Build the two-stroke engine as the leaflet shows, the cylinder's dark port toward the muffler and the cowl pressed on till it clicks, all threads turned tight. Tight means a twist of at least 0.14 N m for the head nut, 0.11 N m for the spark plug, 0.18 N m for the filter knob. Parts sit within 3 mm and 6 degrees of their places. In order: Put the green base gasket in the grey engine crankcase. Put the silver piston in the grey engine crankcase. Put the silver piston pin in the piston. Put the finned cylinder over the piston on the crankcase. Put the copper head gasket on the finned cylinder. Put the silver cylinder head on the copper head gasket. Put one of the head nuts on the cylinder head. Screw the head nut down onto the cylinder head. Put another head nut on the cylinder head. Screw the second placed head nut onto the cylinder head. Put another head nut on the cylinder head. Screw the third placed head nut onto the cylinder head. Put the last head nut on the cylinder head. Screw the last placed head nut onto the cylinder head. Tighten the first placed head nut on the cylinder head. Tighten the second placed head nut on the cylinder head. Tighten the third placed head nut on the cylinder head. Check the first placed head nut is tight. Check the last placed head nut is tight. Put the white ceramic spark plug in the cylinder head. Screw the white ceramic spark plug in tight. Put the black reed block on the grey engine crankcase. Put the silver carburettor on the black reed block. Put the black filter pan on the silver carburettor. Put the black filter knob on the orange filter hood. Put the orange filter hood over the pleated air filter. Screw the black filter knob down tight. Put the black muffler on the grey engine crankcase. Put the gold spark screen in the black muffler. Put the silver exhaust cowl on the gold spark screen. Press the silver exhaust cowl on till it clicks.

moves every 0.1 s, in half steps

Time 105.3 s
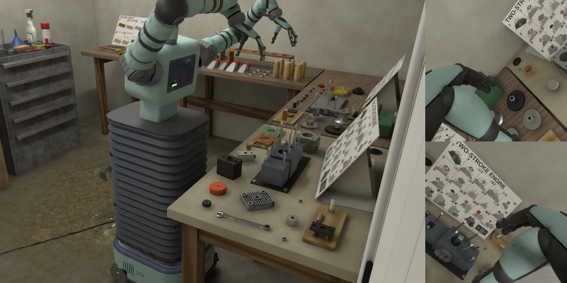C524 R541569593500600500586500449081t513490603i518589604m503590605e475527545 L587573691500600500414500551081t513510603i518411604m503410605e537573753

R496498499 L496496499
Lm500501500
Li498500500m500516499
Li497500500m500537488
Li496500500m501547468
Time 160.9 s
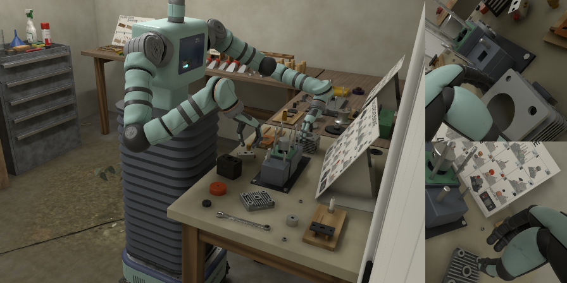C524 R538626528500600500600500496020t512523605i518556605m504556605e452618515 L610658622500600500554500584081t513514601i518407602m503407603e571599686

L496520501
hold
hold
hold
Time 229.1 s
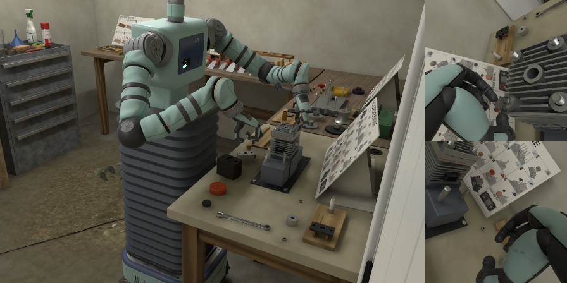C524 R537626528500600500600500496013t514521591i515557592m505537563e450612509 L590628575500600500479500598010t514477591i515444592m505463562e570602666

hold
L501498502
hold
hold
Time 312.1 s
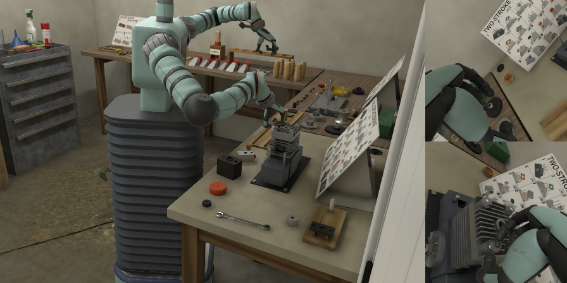C524 R564627563500600500592500539012t515523590i514559593m506537562e499587494 L567583668500600499412500547025t514486591i513435592m505463562e510551742

R525500478t499500501
R540500506i500496499
R522498523i500499499
R494496532
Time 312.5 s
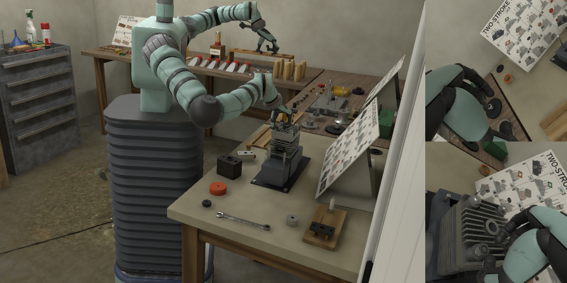C524 R570628564500600500592500538010t512523591i515555591m506537562e503588496 L567583666500600500412500547025t514486591i513435592m505463562e510551741

R486496538i500501500
R483496541
R468498522t509502499
R461498492t508503497
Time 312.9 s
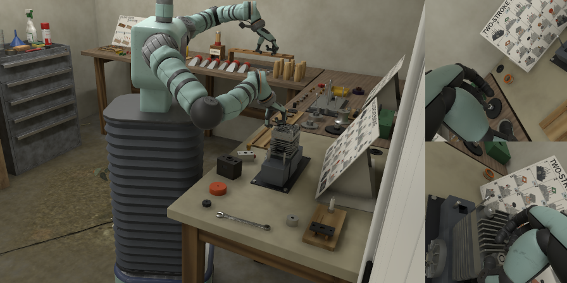C524 R565628568500600500592500539011t514523591i514556591m506537562e504590497 L567583666500600500412500547025t514486591i513435592m505463562e510551741

R476498476t502501499
R500498473
R508498467t499500500
R510500461
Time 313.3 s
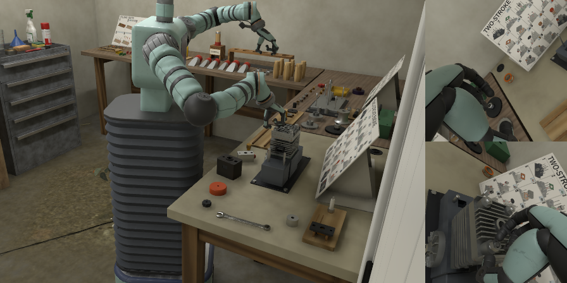C524 R564628563500600500592500539012t515523590i515559592m506537562e499587494 L567583668500600499412500547025t514486591i513435592m505463562e510551742

R525500478i499496499
R540500506i500496499
R522498525i500498500
R494496532i500499500
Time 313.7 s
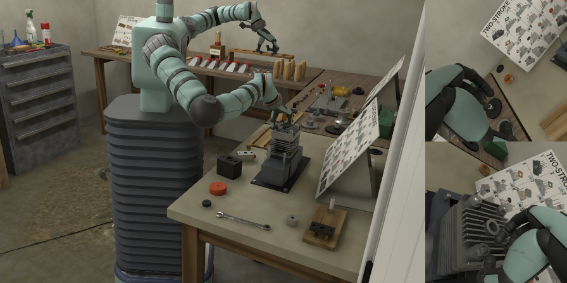C524 R570628564500600500592500538011t512522590i514555591m506537562e503588496 L567583666500600500412500547025t514486591i513435592m505463562e510551741

R484494537i500501500
R483496541i500501500
R468498524
R456498499t511503499
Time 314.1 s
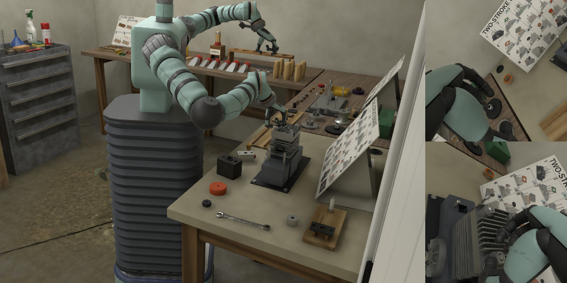C524 R564628568500600500592500539011t513523591i514556591m506537562e504589497 L567582666500600500412500547025t514486591i513435592m505463562e510551741

R477498480t504501499
R502498471t501500500
R509498465t499500500e483496488
R508500461i499499500
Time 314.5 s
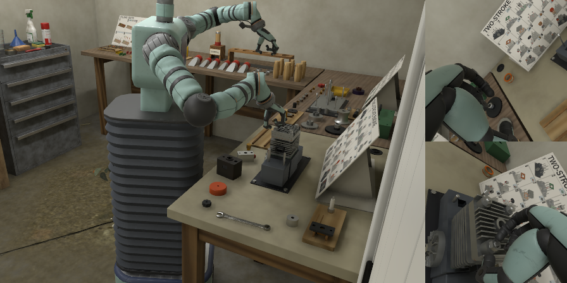C524 R565628563500600500592500539012t515523590i514559592m506537562e499587494 L567583668500600499412500547025t514486591i513435592m505463562e510551742

R525500480
R539498508i500496499
R522496525i500499500
R494496532
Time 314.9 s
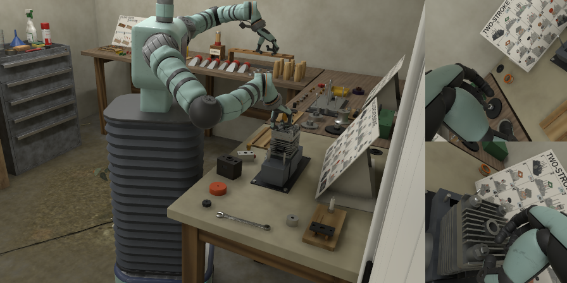C524 R570628564500600500592500538011t512523590i514555592m506537562e503589496 L567583666500600500412500547025t514486591i513435592m505463562e510551741

R486496538
R485498541
R479498529
R474498515t514502499
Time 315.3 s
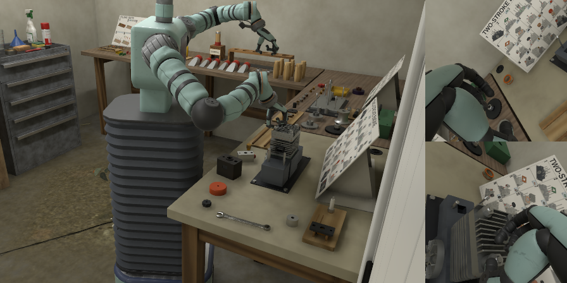C524 R566628568500600500592500539011t513522591i514556592m506537562e504590498 L566582666500600500412500547025t514486591i513435592m505463562e510551741

R484498504
Rt501500500
hold
Rt498500500
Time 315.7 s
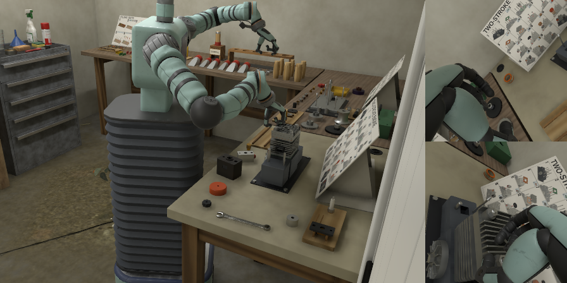C524 R565628569500600500592500539011t515523591i514556592m506537562e503590497 L567583667500600499412500547025t514486591i513435592m505463562e510551742

hold
hold
R496496501
hold
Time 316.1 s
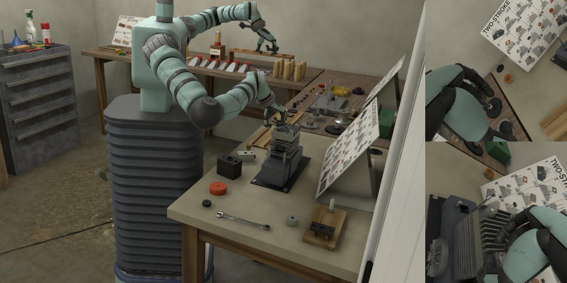C524 R565628568500600500592500538011t515523590i514556592m506537562e503590497 L567583667500600500412500547025t514486591i513435592m505463562e510551742

hold
hold
R486498492
R477500485
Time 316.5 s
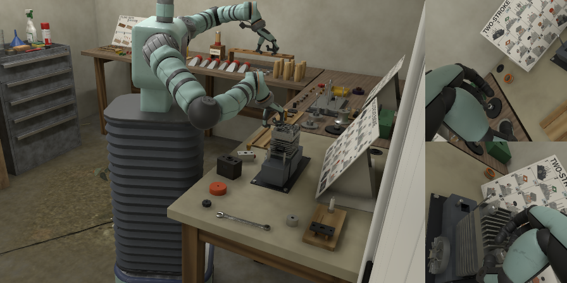C524 R563628567500600500592500538011t515523590i514556592m506537562e502589496 L567583667500600499412500547025t514486591i513435592m505463562e510551741

R491498481
R507498477
R510498467
R512498460
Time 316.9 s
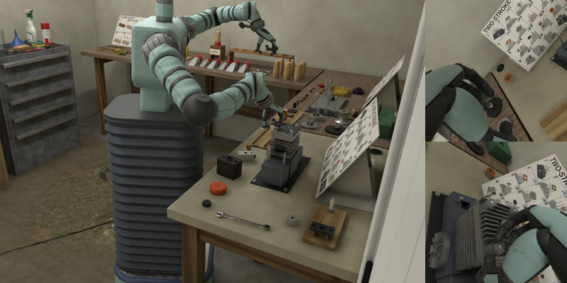C524 R563628565500600500592500540012t515523590i516559593m506537562e499588494 L566583669500600499412500547025t514486591i513435592m505463562e510551742

R535500469
R547502491i499495498
R523500515
R493496531
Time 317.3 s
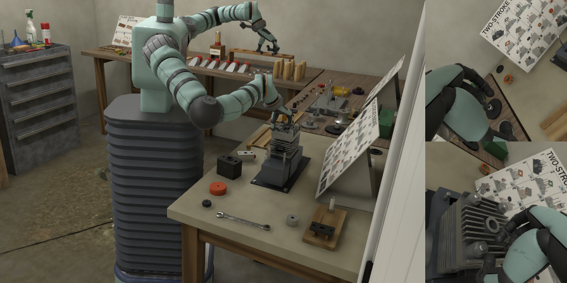C524 R570629563500600500592500539011t514523590i514556591m506537562e502588496 L567583665500600500412500547025t514486591i513435592m505463562e510551741

R483492541
R485494543
R472496517
R459498483t502503499
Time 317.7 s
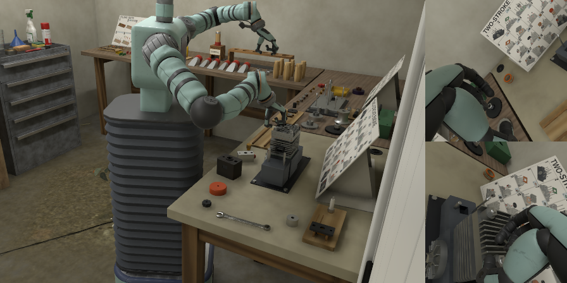C524 R564628568500600500592500539011t514523590i514556591m506537562e504590497 L567583667500600499412500547025t514486591i513435592m505463562e510551741

R476498470t500501500
R501498471
R508498467
R510498459i499499500
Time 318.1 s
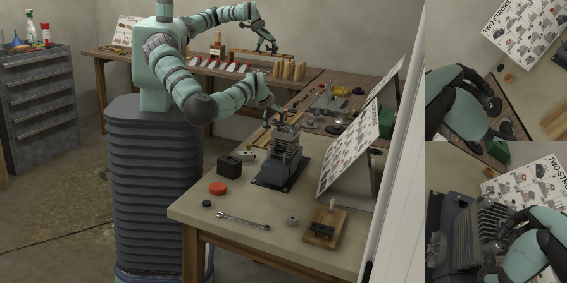C524 R564628563500600500592500539013t514523591i515560592m506537562e499587494 L567583668500600499412500547025t514486591i513435592m505463562e510551742

R528502475i499495499
R541502502i500495499
R521496521i500499500
R493494531
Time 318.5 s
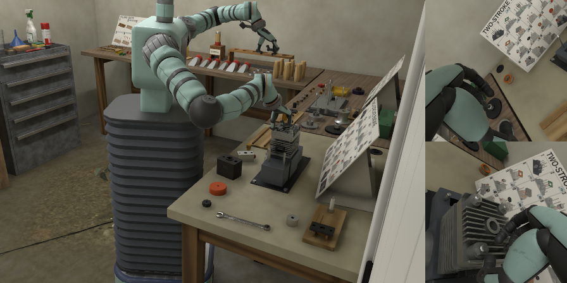C524 R570628564500600500592500538010t513523591i514555592m506537562e503588496 L567583666500600500412500547025t514486591i513435592m505463562e510551741

R486496540
R487496542t504501500
R484498526t507502499
R481500500t504502498
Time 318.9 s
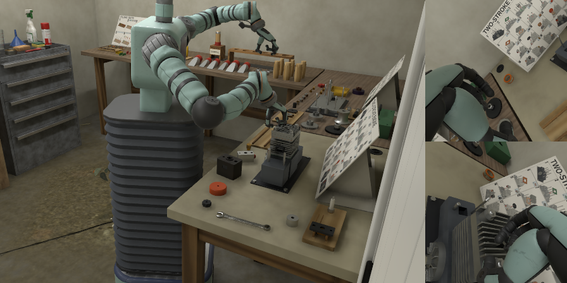C524 R566628569500600500592500539011t514523591i514556592m506537562e505590498 L567583667500600500412500547025t514486591i513435592m505463562e510551741

R483498493t501501499
hold
hold
hold
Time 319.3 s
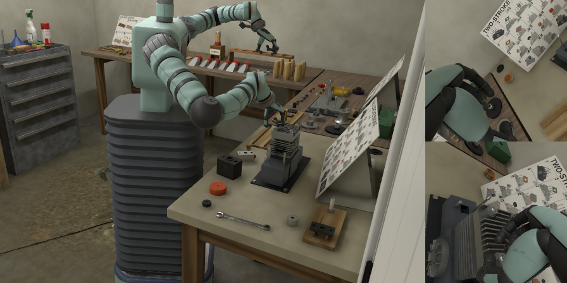C524 R565628568500600500592500538010t515524590i514556592m506537562e503589497 L567583667500600500412500547025t514486591i513435592m505463562e510551742

Re499510504
Re492536514
Re484564524
Re479578535
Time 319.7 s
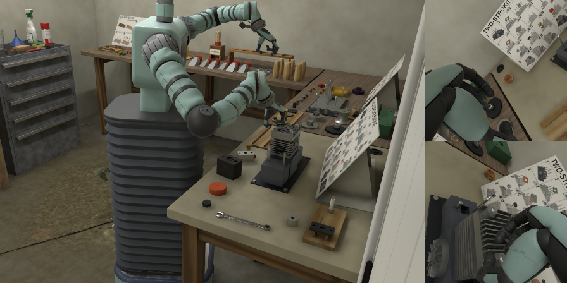C524 R565628569500600500592500539010t515524590i514556592m506537562e501597499 L567583667500600499412500547025t514486591i513435592m505463562e510551741

Re480580544
Re480574550
R498498499e487546536
Re496516513
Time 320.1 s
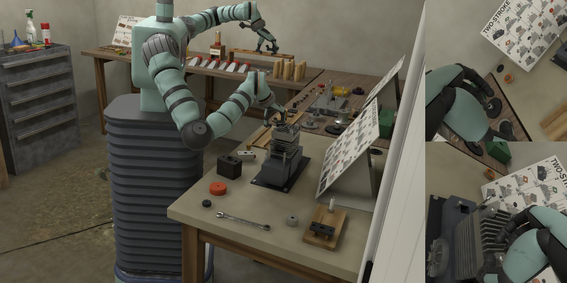C524 R565628568500600500592500539010t515524590i514556592m506537562e497611508 L567582667500600499412500547025t514486591i513435592m505463562e510551741

R498498499
hold
hold
R501480498501496496500t499499501i500501500
R502466494502488494500
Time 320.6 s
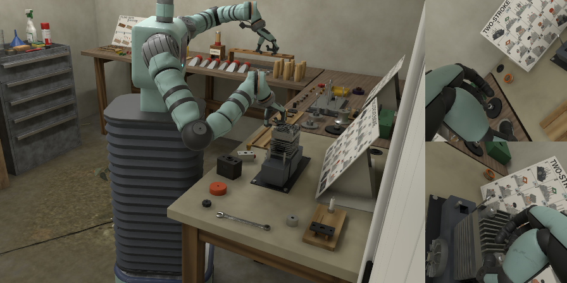C524 R565627568501600501592499540010t515523590i514556592m506537562e497611508 L567583667500600500412500547025t514486591i513435592m505463562e510551741

R501474490505476491500
R502488486508466488500
R503498484505464491500
R502506488501470496500
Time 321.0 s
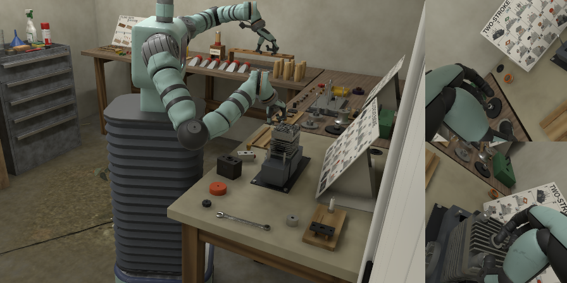C524 R566624566507600505580491559011t514523591i514556592m506537562e494609504 L567583667500600499412500547025t514486591i513435592m505463562e510551742

R502518494500482500500
R501524498
R498514499
hold
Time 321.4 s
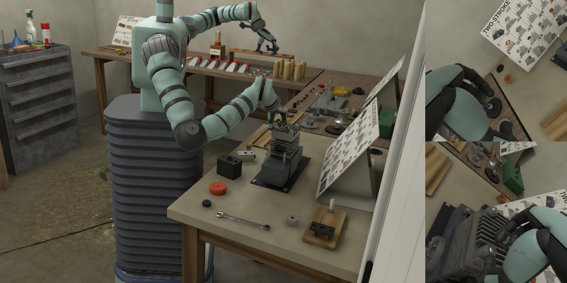C524 R567628565507600506575491566011t514523591i514556592m506537562e492610504 L567583667500600500412500547025t514486591i513435592m505463562e510551741

hold
R498500499t500503500i500497500
R496502499500498500500t500505500i500495500
Re498506506
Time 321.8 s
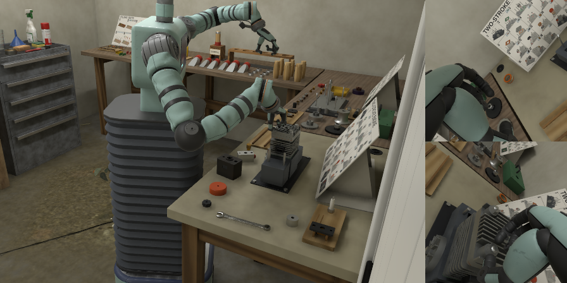C524 R566629565507600506575491566008t514525591i515554592m506537562e492610504 L567583667500600500412500547025t514486591i513435592m505463562e510551741

R498498501500500500500i501495500
hold
R498496499t500497499i500499499
Rt501506496i501492495m500500499
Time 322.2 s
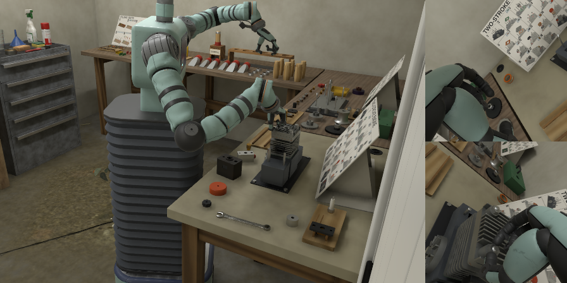C524 R566629565507600506575491566005t514527591i515551592m506537562e492611505 L567583667500600500412500547025t514486591i513435592m505463562e510551741

R498498499500504500500t502515491i503484489m500500497
R498498499500522500500t502516491
R496498499500542500500t502514493i503484491m500500497
R496498501500548500500t502515492i503484490m500500497
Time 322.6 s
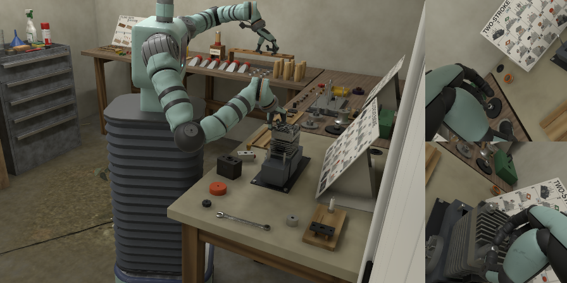C524 R567629565507600504585492553003t515528590i516551591m506537559e491612506 L567583667500600500412500547025t514486591i513435592m505463562e510551742

R496498501500550500500t502516490i503482488e499526525
R496498501500550500500t502519488i504480486m500500497
R496498501500550500500t502521487i505479484
R496498501501550498500m500500498
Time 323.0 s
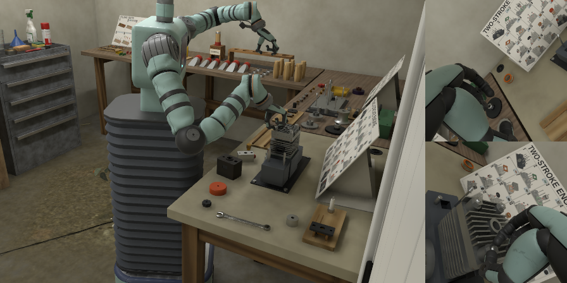C524 R566628565508600501598492517003t515528590i515550592m506537556e492617512 L567583667500600500412500547025t514486591i513435592m505463562e510551741

R496498501501550498500m500500498
R496498501500550500500i505478483m500500498
R496498501500546500500
R496498499500528500500
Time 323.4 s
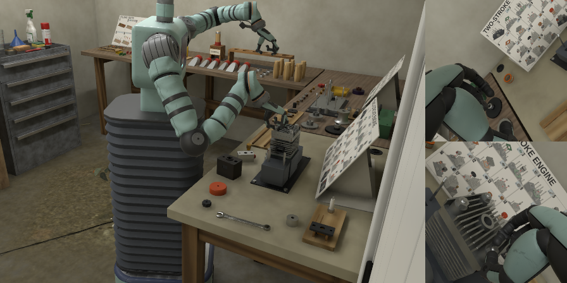C524 R566628565509600498598491481003t514528590i515551592m506537554e495624523 L567583667500600499412500547025t514486591i513435592m505463562e510551741

R496498499500510500500
hold
hold
R496500499500512500500
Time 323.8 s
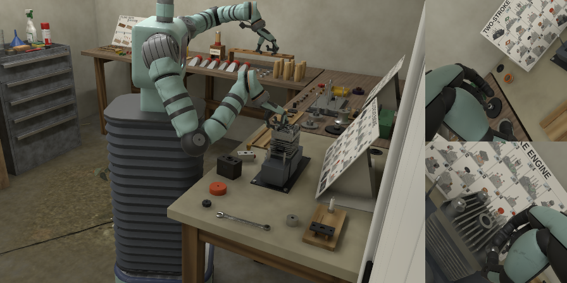C524 R566628565509600498597491477003t513529590i515551592m506537553e495625525 L567583667500600499412500547025t514486591i513435592m505463562e510551742

R496498499500526500500
R496498499500530500500
R496500499500530500500
R496500499500530500500
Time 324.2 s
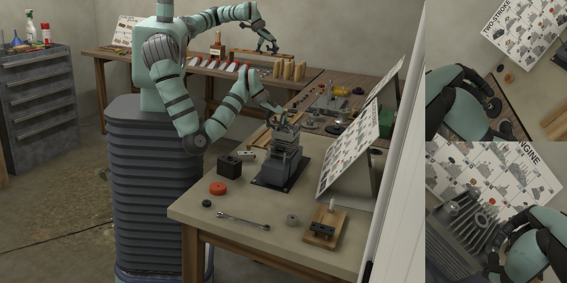C524 R566628565508600497590491457003t512529590i516551592m506537553e495629536 L567583667500600499412500547025t514486591i513435592m505463562e510551742

R496500499500528500500
R496500499500528500500
R496500499500530500500
R496500501498530499500
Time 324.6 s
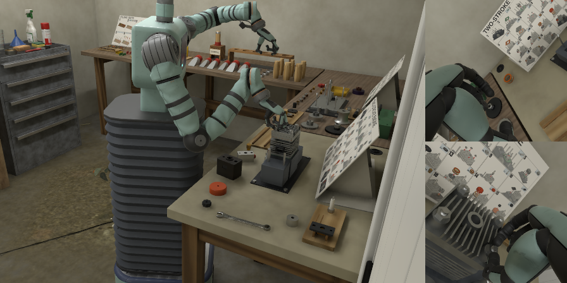C524 R566628565507600495578492438002t512529590i515550591m506537553e495632548 L567583667500600500412500547025t514486591i513435592m505463562e510551741

R498500501498530501500t507520486i505480485m500501499
R498500501499528502500
R497500503500528500500e504498541
R497500503500530500500
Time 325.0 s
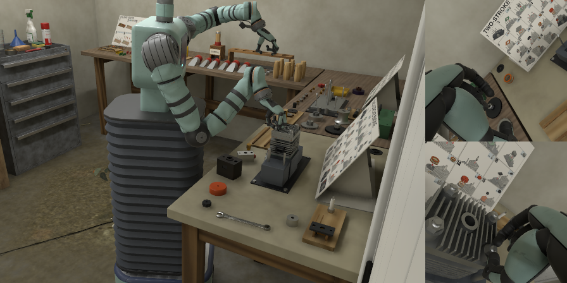C524 R566628565505600493563492423002t511529590i515550591m506538552e496632559 L567583667500600500412500547025t514486591i513435592m505463562e510551741

R498500501500528500500
R497500503500516500500
R495500503
hold
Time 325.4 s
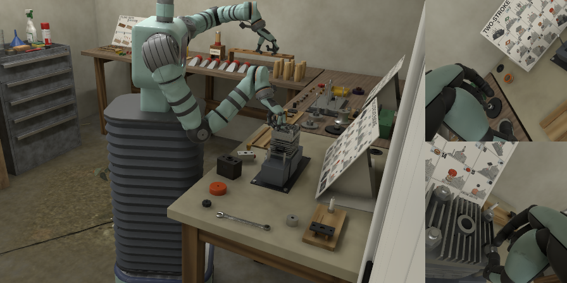C524 R566628565504600493552492415002t511529590i515550591m506538552e497631565 L567583667500600500412500547025t514486591i513435592m505463562e510551741

hold
R496496499
hold
Rt508521485
hold
